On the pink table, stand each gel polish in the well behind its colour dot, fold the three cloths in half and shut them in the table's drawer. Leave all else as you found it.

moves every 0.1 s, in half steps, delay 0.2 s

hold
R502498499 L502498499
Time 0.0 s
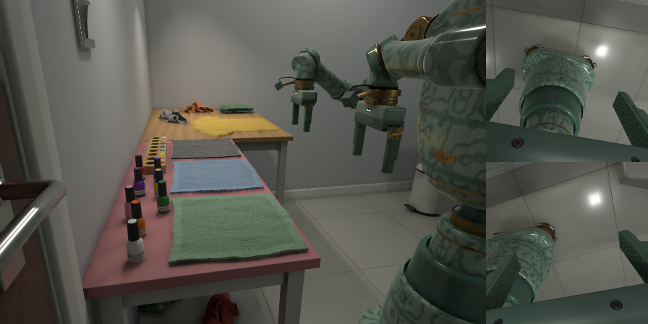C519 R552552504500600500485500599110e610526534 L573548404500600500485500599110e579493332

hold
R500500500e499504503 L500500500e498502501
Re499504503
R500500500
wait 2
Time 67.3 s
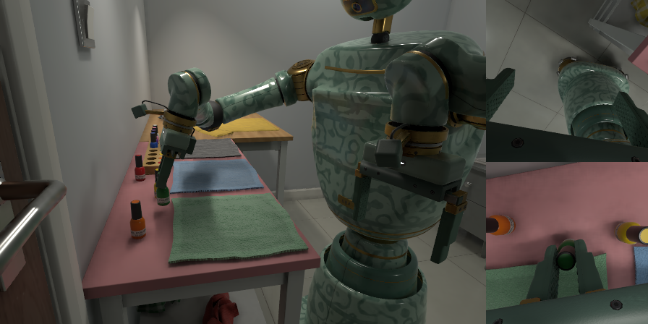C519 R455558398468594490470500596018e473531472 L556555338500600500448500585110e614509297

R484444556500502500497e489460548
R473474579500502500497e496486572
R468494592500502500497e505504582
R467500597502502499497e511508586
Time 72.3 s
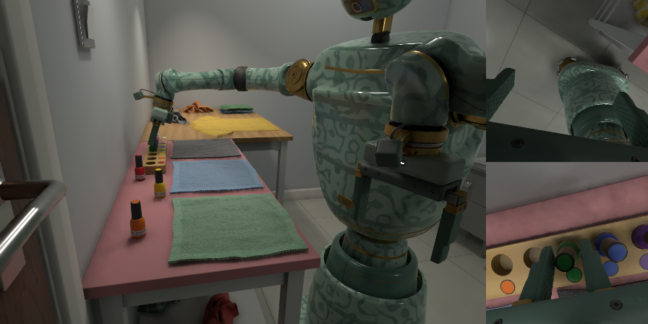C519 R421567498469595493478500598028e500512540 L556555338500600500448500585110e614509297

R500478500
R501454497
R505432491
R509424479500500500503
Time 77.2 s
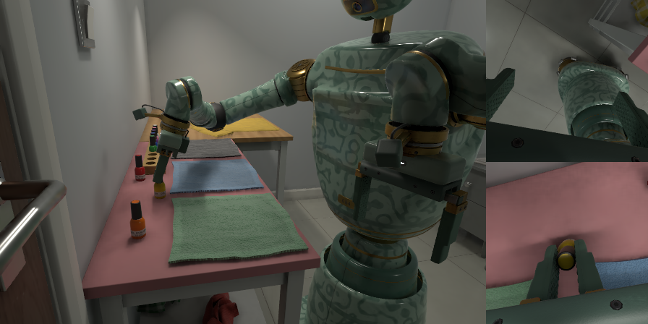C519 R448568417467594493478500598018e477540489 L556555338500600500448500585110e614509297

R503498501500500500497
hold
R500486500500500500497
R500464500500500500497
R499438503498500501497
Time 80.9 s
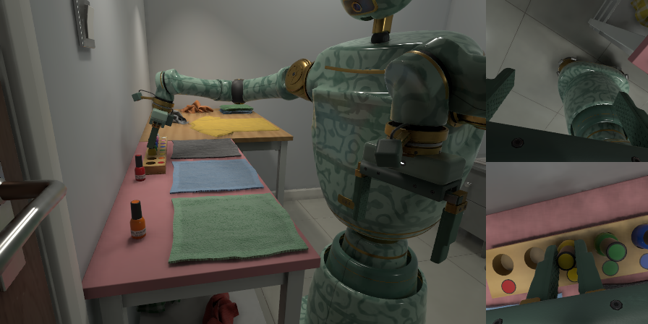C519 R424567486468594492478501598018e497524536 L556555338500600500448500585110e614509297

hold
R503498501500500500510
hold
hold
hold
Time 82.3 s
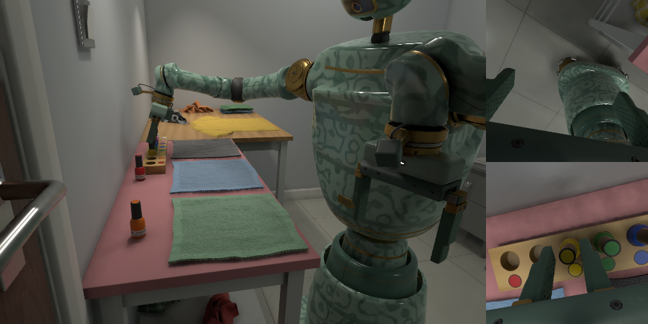C519 R424558485468594492478501598028e496522535 L556555338500600500448500585110e614509297

R522482414500496500500
R524496402500496500500
R525498402500496500500
R527500399500496500500e463526433
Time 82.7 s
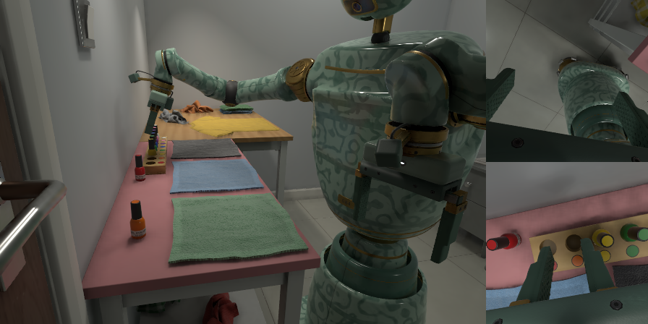C519 R428551469468594492476500597031e488526526 L556555338500600500448500585110e614509297

R525500400500496500503e463522429
R525500400498496501500e467514427
R525500402497496499503e471508428
R526498403499496498500e472504425
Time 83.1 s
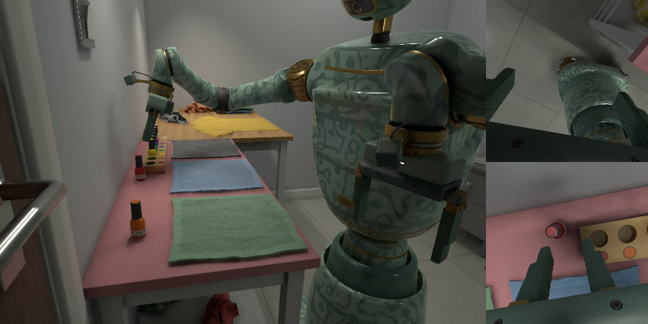C519 R433551446467594491473500596034e480531510 L556555338500600500448500585110e614509297

R525498402500496500500e475502420
R525500400e480502418
R525498402498496501500e485500418
R525498402e490498416
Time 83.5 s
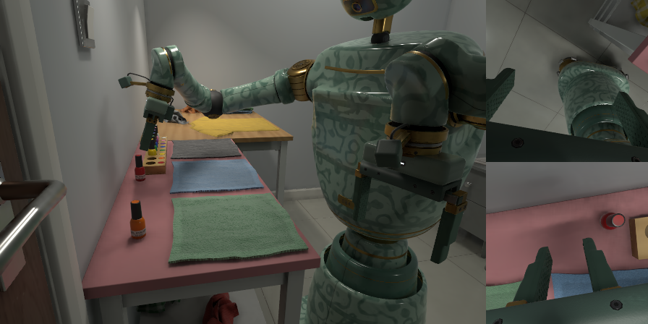C519 R438551425468594491471500596036e474531493 L556555338500600500448500585110e614509297

R525498400498496501504e495498412
R525498400498494501500e501498411
R527500401e505498410
R525498402500496500500e511496409
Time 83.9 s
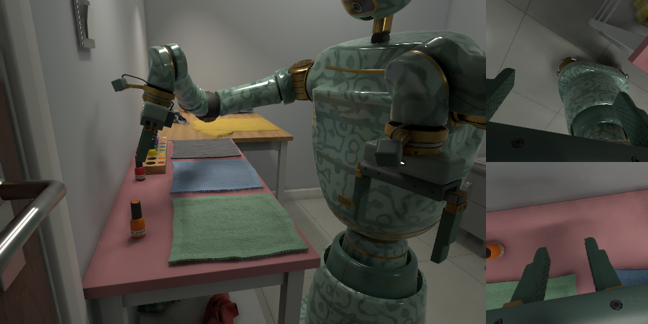C519 R443551403468594489468500595040e473530474 L556555338500600500448500585110e614509297

R525500402500496500500e519496406
R524504402498496501500
R521514408498496501497
R510546438
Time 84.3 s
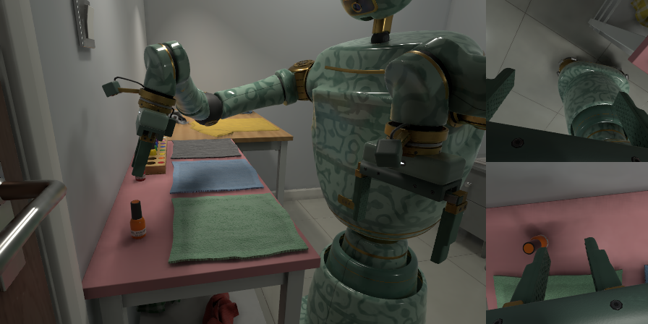C519 R449551382468594489465500594040e477529454 L556555338500600500448500585110e614509297

R501578470
R495576493
R494554500
R497528503
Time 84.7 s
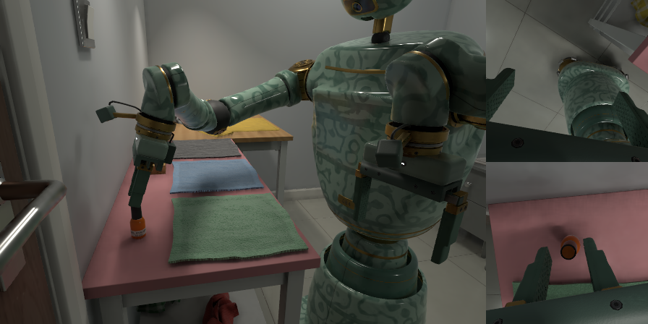C519 R450564373468594489464499593037e481535447 L555555338500600500448500585110e614509297

R501510502
hold
hold
R501498502498500501497
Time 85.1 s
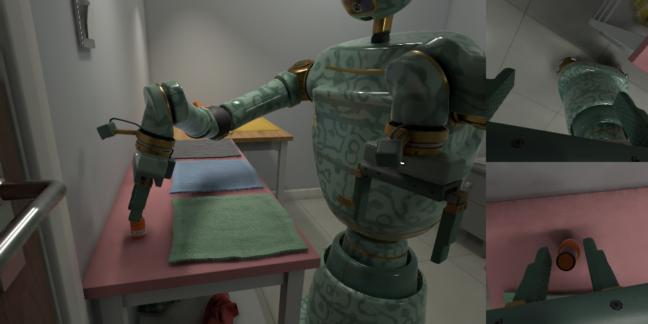C519 R449567373468594488464500593037e482537447 L556555338500600500448500585110e614509297

hold
R501500502500500500497
R500500500
R500498500500500500497
hold
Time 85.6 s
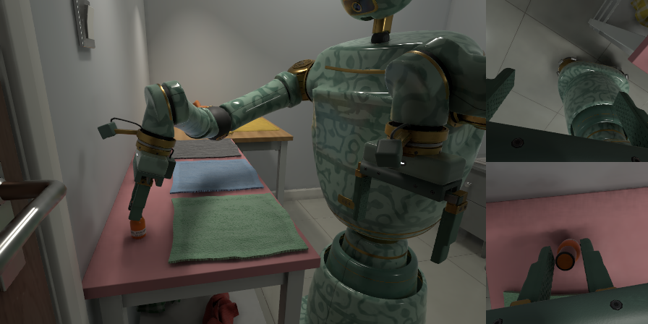C519 R449568373468594488464500593030e482537448 L556555338500600500448500585110e614509297

R501498502500500500497
hold
R500500500500500500497
hold
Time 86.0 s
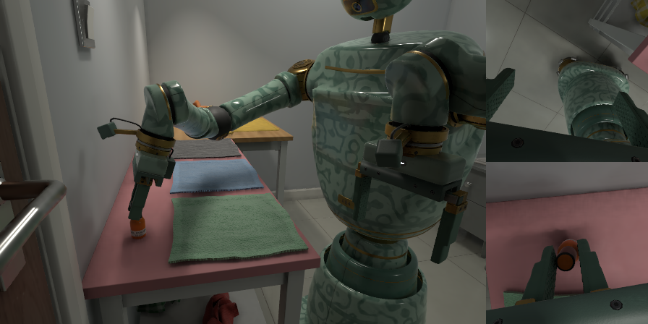C519 R449567373468594488464500593024e482537448 L556555338500600500448500585110e614509297

R503498501500500500497
R503498501
R501498502500500500497
hold
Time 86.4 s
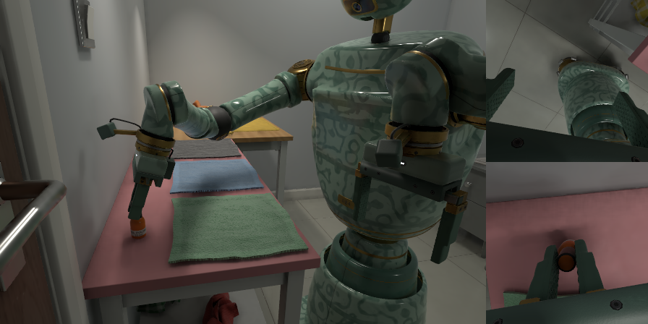C519 R449567373468594488464500593019e482537448 L556555338500600500448500585110e614509297

R500498500500500500497
R500498500500500500497
R502498499500500500497
R503498501500500500497
R501498502500500500497
R501500502500500500497
R500500500500500500497
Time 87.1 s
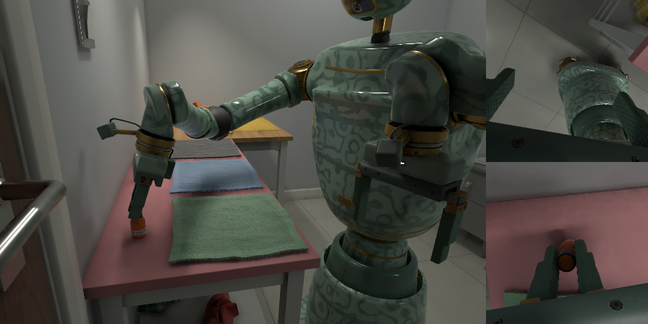C519 R449567373468594488464500593018e482537448 L556555338500600500448500585110e614509297

R500486500500500500497
R500464500
R503436501
R503414501500500500497
R498410512500500500497
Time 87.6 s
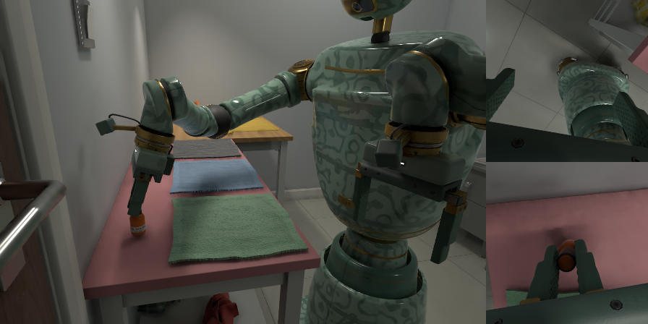C519 R449563373469594488464500593018e481533447 L556555338500600500448500585110e614509297

R494422533500500500497
R488446561500502500497
R480474585500504500500
R478494597502504499500e476506585
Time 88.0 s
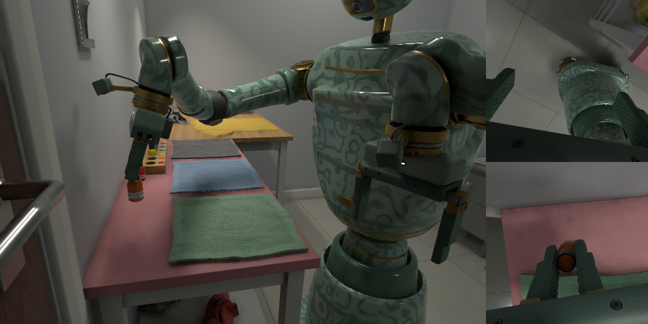C519 R448545377468594487464500593018e476524451 L556555338500600500448500585110e614509297

R478500601502504499497
R479500599502504499500e483492597
R478502601501506497497e488488600
R478502601501506497497e496496594
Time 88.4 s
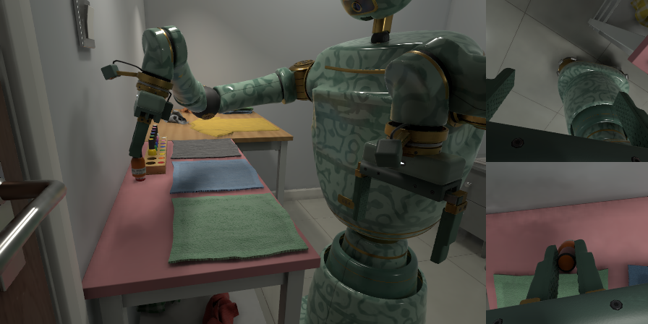C519 R444543397467594488467500594018e472524471 L556555338500600500448500585110e614509297

R478502601502504499497e503502589
R479500599502504499500e509502587
R478500601500504500500e512502585
R477498599500504500500e517502581
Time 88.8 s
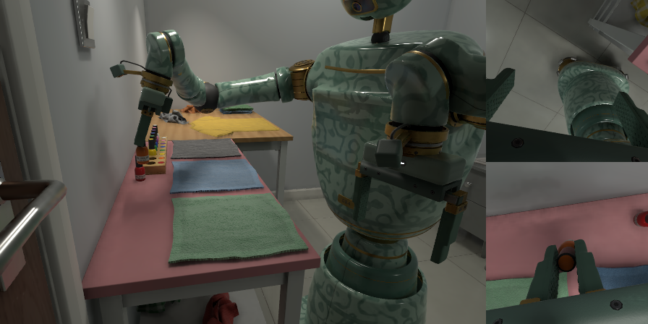C519 R439544419468594490470500595018e472524490 L556555338500600500448500585110e614509297

R479500599502504499500e522500577
R479498599502504499500e525496574
R479498599502504499497e529496572
R478498597500506500497e532494569
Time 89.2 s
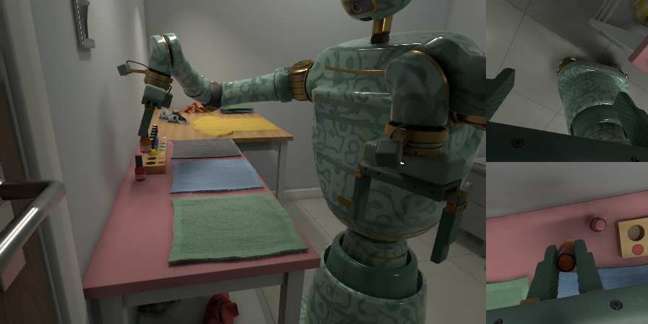C519 R434544440468594491473500596018e477525508 L556555338500600500448500585110e614509297

R477498599500506500497e535492566
R479502599502504499497
R478508597502504499497
R482530574500504500497
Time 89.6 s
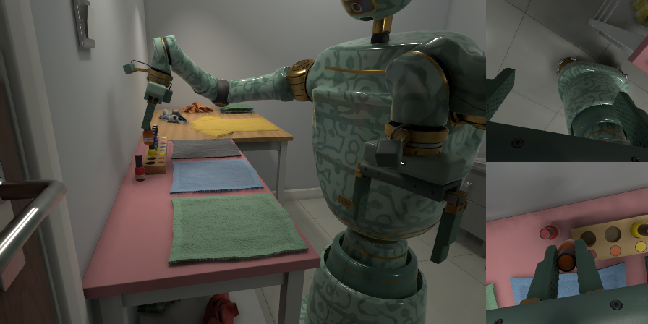C519 R429544462468594492476501597018e485523522 L556555338500600500448500585110e614509297

R490564540500502500497
R497576514501500502497
R501562502501500502497
R502538499
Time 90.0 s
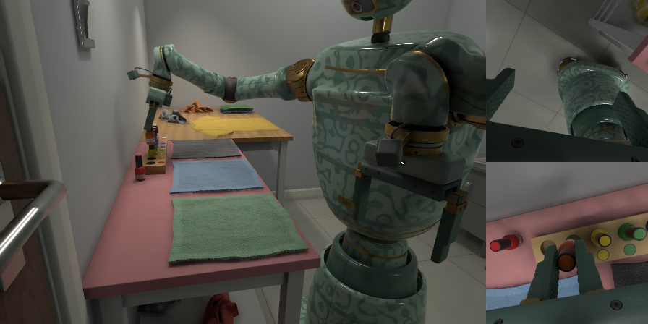C519 R426554475469595492478501598018e491523530 L556555338500600500448500585110e614509297

hold
hold
hold
R500502500
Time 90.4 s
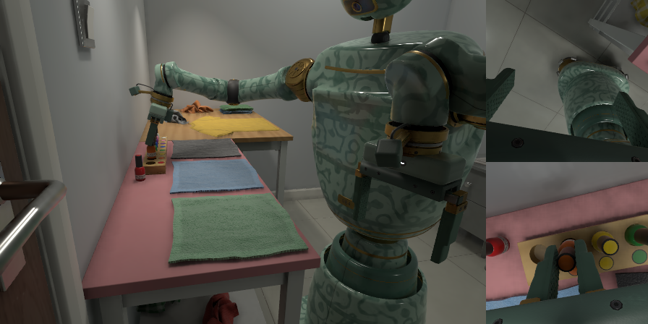C519 R426561475468594493478500598018e492524531 L556555338500600500448500585110e614509297

hold
R500502500
hold
hold
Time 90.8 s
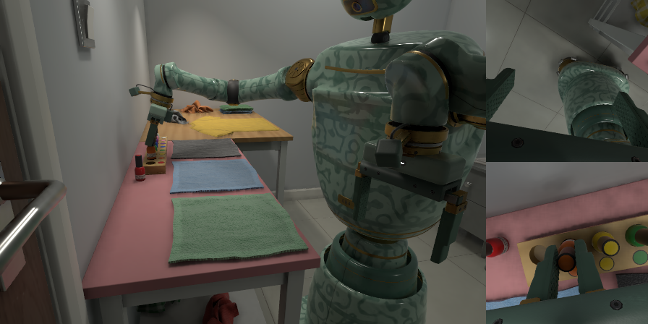C519 R426561475468594493478500598018e492525531 L556555338500600500448500585110e614509297

hold
R500500500
R500502500
R500506500
R502508499
R502514499
R500518500
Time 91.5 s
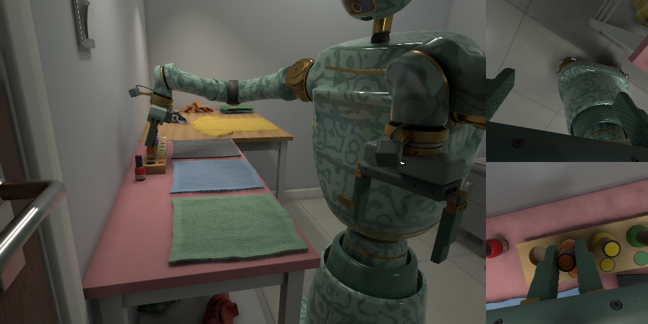C519 R426563475468595493478500598018e492525531 L556555338500600500448500585110e614509297

R501518502
R501512502
hold
R502500499
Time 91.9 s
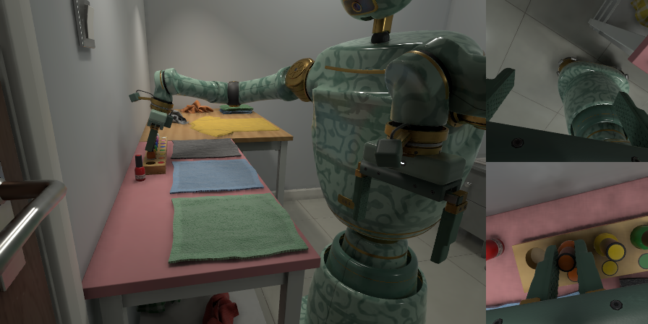C519 R426566475468595493478500598018e493526531 L556555338500600500448500585110e614509297

hold
hold
R500500500500500500510
hold
R500498500
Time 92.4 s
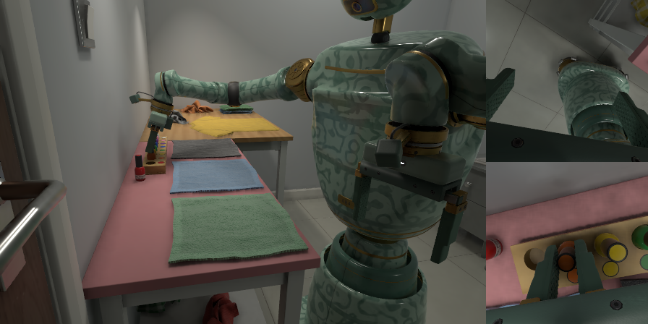C519 R426567475468594493478500598018e493526531 L556555338500600500448500585110e614509297

hold
hold
hold
R503478501
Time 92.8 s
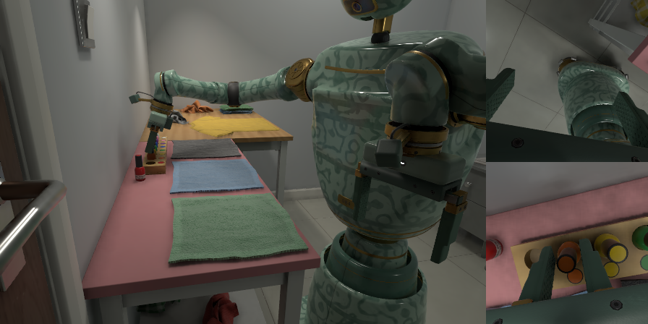C519 R426567475468595493478500598028e493526531 L556555338500600500448500585110e614509297

R503456501
R502434495
R502428482500500500505
R504446455
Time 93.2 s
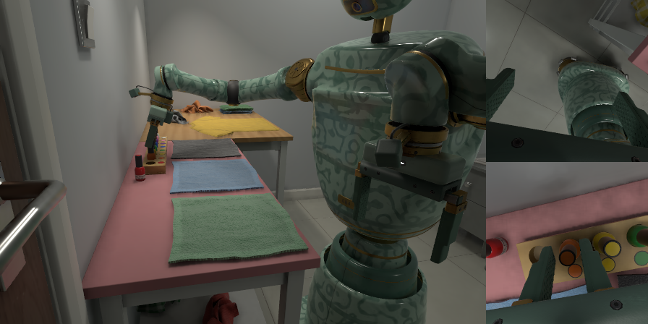C519 R426561475468594493478500598028e492525531 L556555338500600500448500585110e614509297

R506474429500500500506
R507490413
R507498413499500503500
R504510419e472526436
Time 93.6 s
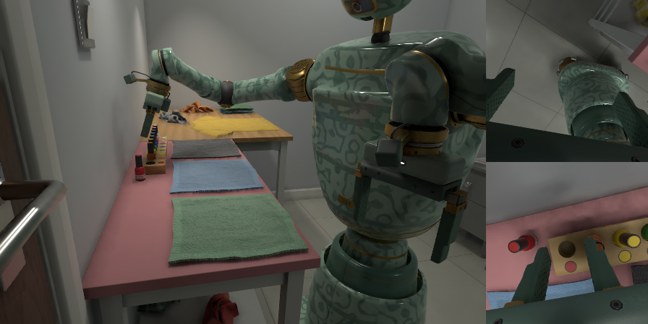C519 R427551460468594493478500598038e484526519 L556555338500600500448500585110e614509297

R504526428
R499552455
R496572484500500500497
R496566500
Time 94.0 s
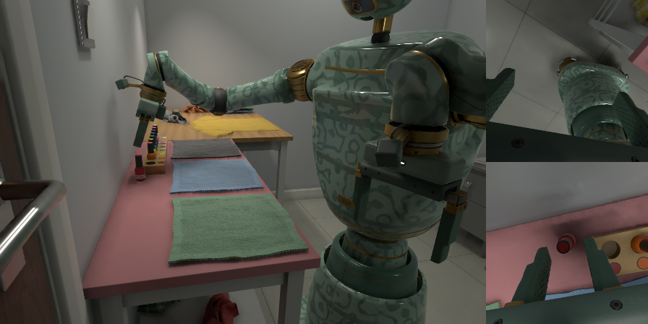C519 R427557446467594493478500598038e480532508 L556555338500600500448500585110e614509297

R496546501
R498522501
R500506500
hold
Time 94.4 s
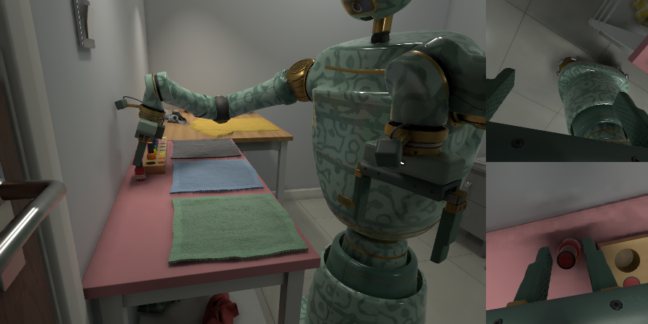C519 R426568445467594493478500598035e482537508 L556555338500600500448500585110e614509297

hold
R502498499500500500497
R501498502500500500497
R501500502498500501497
R501500502498500501497
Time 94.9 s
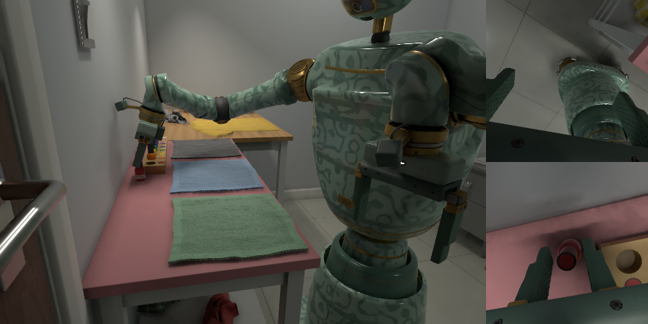C519 R426568445467594493478500598032e482537508 L556555338500600500448500585110e614509297

R502498499500500500497
R502498499500500500497
R500498500500500500497
R501498502500500500497
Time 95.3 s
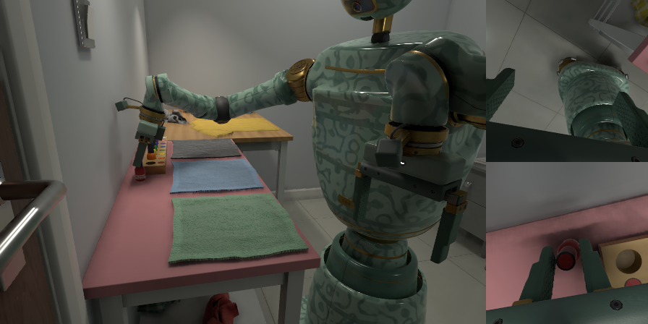C519 R426568445467594492478500598026e482537509 L556555338500600500448500585110e614509297

R500500500500500500497
R500500500501500502497
R500500500500500500497
R503498501500500500497
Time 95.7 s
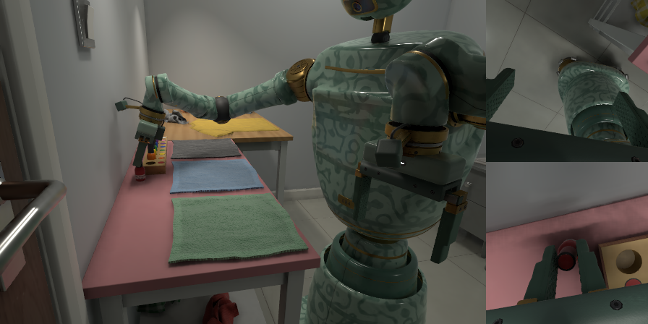C519 R426568445466594492478500598020e482538509 L556555338500600500448500585110e614509297

R503498501500500500497
hold
R500498500500500500497
R500498500500500500497
R500498500500500500497
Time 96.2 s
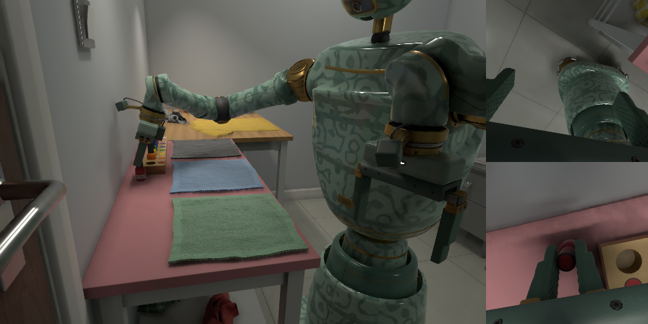C519 R426568445467594492478500598018e482537509 L556555338500600500448500585110e614509297

R501498502500500500497
R501498502500500500497
R502500499500500500497
R502496499500500500497
R500474500500500500497
R502452506
R506440526500500500497
